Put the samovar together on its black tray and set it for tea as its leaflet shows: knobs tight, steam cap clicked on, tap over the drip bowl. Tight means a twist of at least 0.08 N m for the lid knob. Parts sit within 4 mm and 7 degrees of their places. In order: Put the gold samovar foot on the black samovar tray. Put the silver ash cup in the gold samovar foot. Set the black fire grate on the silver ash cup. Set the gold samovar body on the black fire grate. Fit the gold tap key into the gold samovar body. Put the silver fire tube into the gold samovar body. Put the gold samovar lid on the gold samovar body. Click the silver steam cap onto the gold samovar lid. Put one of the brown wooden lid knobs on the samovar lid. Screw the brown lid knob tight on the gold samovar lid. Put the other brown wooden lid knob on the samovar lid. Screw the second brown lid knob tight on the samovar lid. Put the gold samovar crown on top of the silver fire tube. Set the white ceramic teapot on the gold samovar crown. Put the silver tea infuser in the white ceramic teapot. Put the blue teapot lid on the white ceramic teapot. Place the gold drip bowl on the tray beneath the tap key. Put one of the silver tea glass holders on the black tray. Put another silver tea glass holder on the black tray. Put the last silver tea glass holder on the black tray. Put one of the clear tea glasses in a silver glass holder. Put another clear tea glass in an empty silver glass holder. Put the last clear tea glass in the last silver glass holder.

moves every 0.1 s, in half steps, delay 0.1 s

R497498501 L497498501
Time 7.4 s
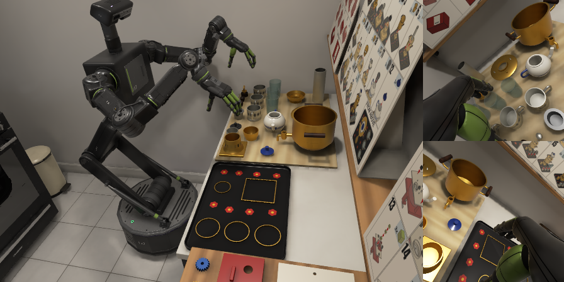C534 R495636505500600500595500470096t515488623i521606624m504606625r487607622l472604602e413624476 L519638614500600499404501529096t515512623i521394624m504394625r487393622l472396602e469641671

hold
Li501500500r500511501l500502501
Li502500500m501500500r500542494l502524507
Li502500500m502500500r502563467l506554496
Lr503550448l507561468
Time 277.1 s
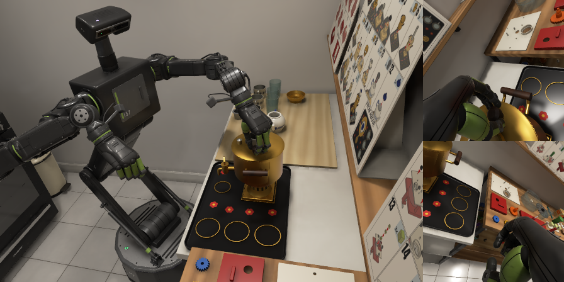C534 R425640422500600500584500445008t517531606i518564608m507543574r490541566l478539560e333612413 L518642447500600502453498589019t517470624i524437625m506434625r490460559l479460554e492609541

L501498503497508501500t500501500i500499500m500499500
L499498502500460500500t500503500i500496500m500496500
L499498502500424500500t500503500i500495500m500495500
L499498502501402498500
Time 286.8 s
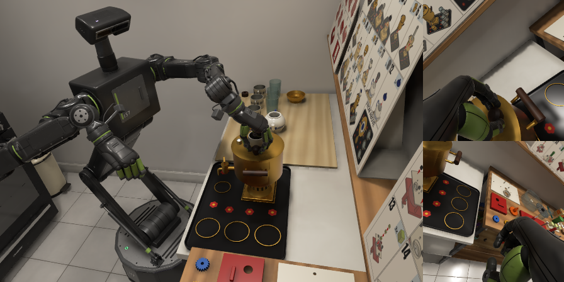C534 R425640422500600500584500445008t517531606i518564608m507543574r490541566l478539560e334613413 L518642446499600500409499542020t517470624i523436625m506434625r490460562l479460556e487605533

L498498504500606500500t498494499i500503500m500504499r500499497l500500498
L498498504500602500500l500499498e522514538
L498498504499588502500t498496499i500502500m500503499r500500499l500500499
L501496503497552501500t500499500i500499500m500501500r500501501l500500501
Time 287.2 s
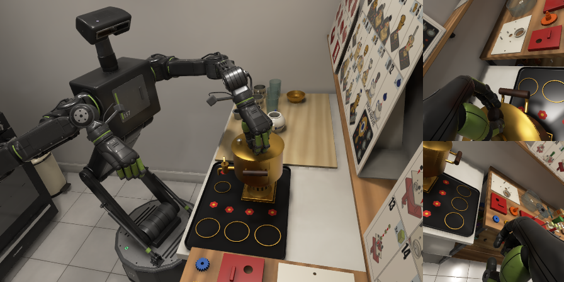C534 R425640422500600500584500445008t517531606i518564608m507543574r490541566l478539560e333613413 L518642447500600502453499588019t516470625i524437625m506434626r490459559l479460554e492608540

L501498503497508501500t501501500i500497500m500498500
L501498503500458500500t501503500i500495500m500496500r500500501
L499498502500422500500t500504500m500496500
L497496501500404500500i500497500m500498500
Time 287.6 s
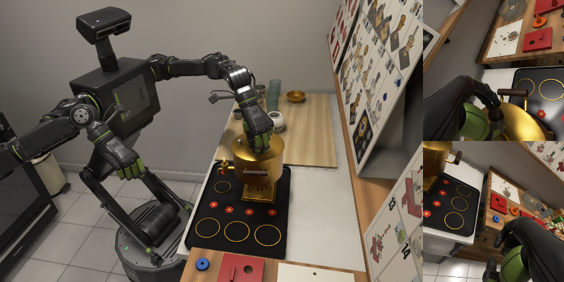C534 R425640421500600500584500445008t517531606i518564608m507543574r490541566l478539560e333613413 L518642447499600501448499585025t517472625i524434625m506431626r490460561l478460555e492609541

L499498502501394498500t498497500i500502500m500503500r500500505l501501504
L500496500501396498500t499494500i500504500m500506500
L500496500501408498500i500504500
L499496502501420498500t500499499m500501499l500500501
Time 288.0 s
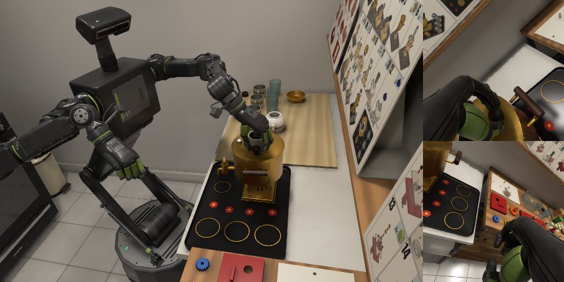C534 R425640421500600500584500445008t517531606i518564608m507543574r490541566l478539560e333613413 L518642446499600500402499520022t515470625i524435625m506433626r490460565l479461559e482604527

L498498504501452498500t500495498m500503498
L498498505500492500500t501492497i499502499m500504498r500500497l500500498
L499498506500538500500t501493498
L499498506500574500500t500496499i500501499m500504499l501500497
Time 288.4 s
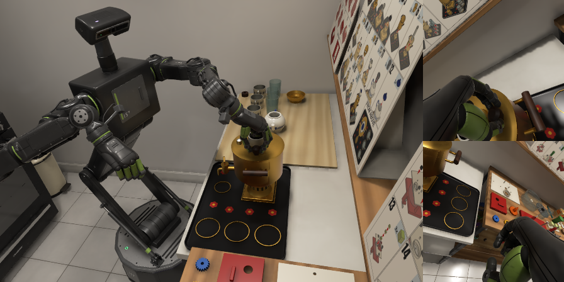C534 R425640421500600500584500445008t517531606i518564608m507543574r490541566l478539560e334613413 L518642446499600500401499511020t516469624i523436625m506433625r490460563l479461558e479604524

L499498506499596502500i500501500r500500497l501500497
L498498505499606502500t499495499e554518570
L498498504499606502500t498494499i500502500r500500497l500499498
L498498504499602502500r499499498l500499498
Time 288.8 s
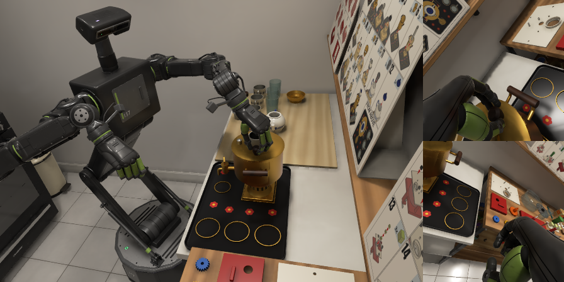C534 R425640422500600500584499445008t517531606i518564608m507543574r490541566l478539560e333612413 L518642446500600502433499574020t516470624i524436625m506433625r491460560l479461555e491608539

L498498504497586501500t499496499m500503499r500499499l500500499
L499498502497548501500t500499500i499500500m500501500r500500501l500501501
L499498502497502501500t501501500i500498500m500498500
L499498502500454500500t500503500i500495500m500496500
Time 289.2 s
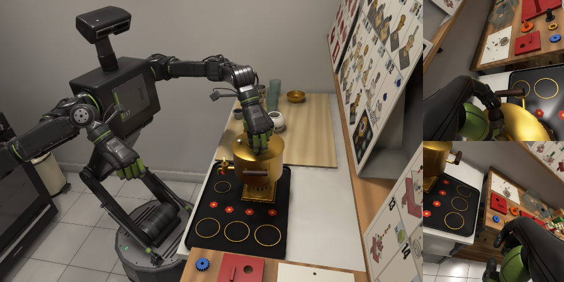C534 R425640421500600500584500445008t517531606i518564608m507543574r490541566l478539560e333612414 L518642446500600501463499593022t516471625i523436625m506433626r491460560l479461555e492611541

L499498502500420500500t500503500m500496500
L500496500500402500500m500499500
L500498500501394498500t499496500i500503500m500504500r500500506l500500505
L499496502501398498500t499494500m500505500
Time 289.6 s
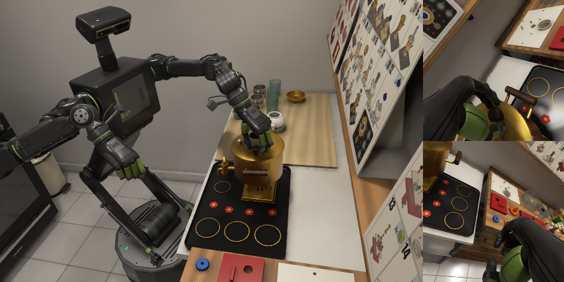C534 R425640421500600500584500445008t517531606i518564608m507543574r490541566l478539560e333612414 L518642446499600500414499550026t516473625i524432625m506431626r491460562l479461556e488607534

L499498502501408498500t499495500i500504500m500505500
L501496503501424498500t500500499i500504500m500501499
L498496504501456498500t501496499i500501500m500503499r500500499l500500499
L498498505500496500500t501492498i499501499m500504498r500500497l501500497
